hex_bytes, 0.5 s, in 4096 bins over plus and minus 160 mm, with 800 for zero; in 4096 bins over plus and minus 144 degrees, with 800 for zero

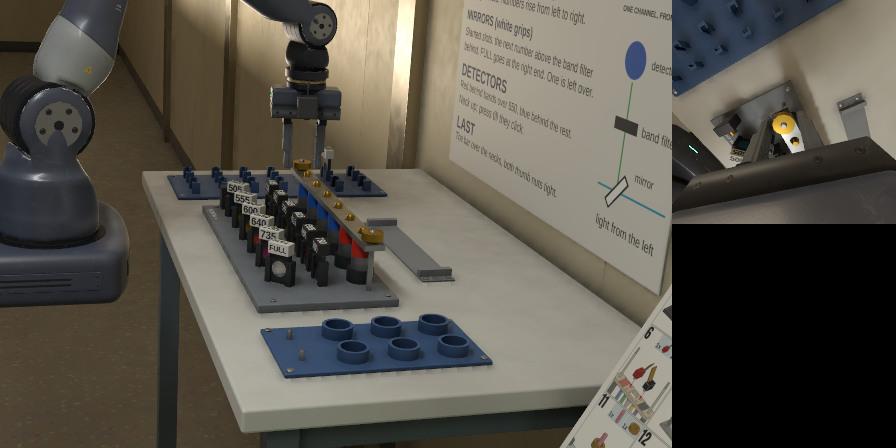R -30 408 1682, 0 100 -1, 99 0 12, 38. Base. Camera 505, 2 29 96, 100 -6 0

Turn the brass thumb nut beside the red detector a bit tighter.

3F88A66BA8008007BEA02800800800
